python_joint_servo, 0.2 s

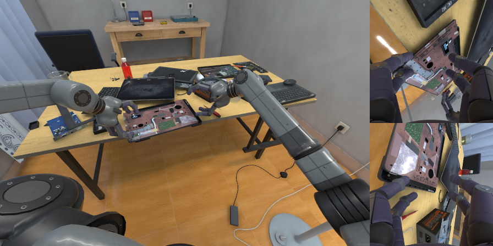R joints 66 2 -58 70 90 -62 -30, 699 302 88, -3 84 -54, 17 54 83, 92, tips 22 -59 177, 22 52 176, -22 52 176, -22 -46 176. L joints 57 134 -73 129 -76 35 14, 444 508 60, 57 3 -82, 77 31 55, 80, tips 22 48 176, 22 -51 175, -22 -54 173, -22 47 176. Torso joints 425. Camera 123 40 505, 65 37 -66, 49 -87 0
right.servo_j([1.149, 0.029, -1.004, 1.213, 1.565, -1.077, -0.516])
right.gripper.move(0.092)
right.move_thumb(0.022, -0.059, 0.177)
right.move_index(0.022, 0.052, 0.176)
right.move_middle(-0.022, 0.052, 0.176)
right.move_ring(-0.022, -0.046, 0.176)
left.servo_j([0.993, 2.334, -1.278, 2.246, -1.324, 0.611, 0.246])
left.gripper.move(0.080)
left.move_thumb(0.022, 0.048, 0.176)
left.move_index(0.022, -0.051, 0.175)
left.move_middle(-0.022, -0.054, 0.173)
left.move_ring(-0.022, 0.047, 0.176)
torso.move(0.425)

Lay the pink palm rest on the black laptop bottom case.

right.servo_j([1.175, 0.062, -0.971, 1.259, 1.579, -1.120, -0.481])
right.gripper.move(0.088)
right.move_thumb(0.022, -0.054, 0.177)
right.move_ring(-0.022, -0.052, 0.176)
left.servo_j([0.999, 2.293, -1.215, 2.170, -1.277, 0.684, 0.194])
left.gripper.move(0.078)
left.move_thumb(0.022, 0.049, 0.176)
left.move_index(0.022, -0.049, 0.176)
left.move_middle(-0.022, -0.075, 0.171)
left.move_ring(-0.022, 0.049, 0.176)
